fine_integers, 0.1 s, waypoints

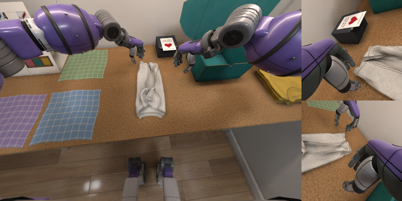R 514 -138 114, 0 0 -100, 78 62 0, 36, tips 15 22 124, 21 72 125, 4 73 125, -13 72 121. L 626 70 65, 0 0 -100, -80 61 0, 36, tips 15 -22 124, 21 -72 125, 4 -73 125, -13 -73 121. Base. Head 0 62. Camera 170 0 443, 47 0 -88, 0 -100 0
51450,-13765,11376,-13647,-28256,-14,3599,1526,2156,12395,2100,7247,12503,368,7264,12512,-1295,7228,12150,62624,6996,6519,13955,-28135,43,3590,1471,-2155,12411,2111,-7232,12515,419,-7259,12516,-1253,-7258,12138,0,0,0,3,10832

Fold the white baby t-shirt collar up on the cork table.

55332,-9691,10347,-13563,-28351,-81,3630,1549,2218,12399,2094,7160,12498,374,7178,12506,-1292,7235,12146,62892,7645,6104,14298,-27970,40,3566,1493,-2203,12416,2105,-7161,12513,424,-7173,12509,-1247,-7150,12131,-14,52,1,118,10741
